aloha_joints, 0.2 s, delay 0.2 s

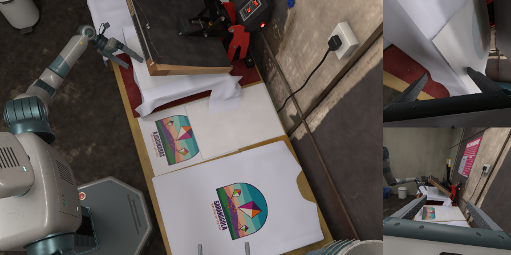R joints 19 54 12 108 -54 75 -52, 530 -326 533, 29 94 -16, 96 -28 9, 128. L joints -11 34 42 84 -101 82 17, 443 610 112, 62 -42 -66, 54 -38 75, 128. Torso joints 888. Camera 421 -301 1635, 12 31 -94, 95 -31 2
[-0.191, 0.595, 0.736, 1.463, -1.763, 1.440, 0.301, 1.00, 0.326, 0.940, 0.205, 1.891, -0.946, 1.314, -0.899, 1.00, 0.888]

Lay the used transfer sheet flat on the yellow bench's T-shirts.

[-0.206, 0.603, 0.733, 1.497, -1.780, 1.447, 0.341, 1.00, 0.327, 0.941, 0.206, 1.892, -0.946, 1.313, -0.898, 1.00, 0.888]
